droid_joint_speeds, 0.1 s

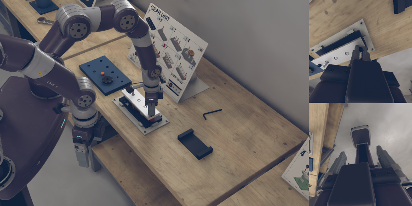R joints -36 -4 26 119 0 39 36, 285 -25 337, 0 0 -100, 0 -100 0, 94. L joints 40 44 40 81 0 15 -26, 348 435 78, 0 0 -100, 24 -97 0, 12. Torso joints 885. Base. Camera 659 -737 1256, -18 71 -68, 97 25 0

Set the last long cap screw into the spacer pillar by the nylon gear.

[0.01, 0.00, 0.00, 0.00, 0.00, 0.00, -0.01, 0.00, -0.01, 0.00, 0.00, 0.00, 0.00, 0.01, -1.99, 1.00, 0.000, 0.000, 0.000, 0.00]
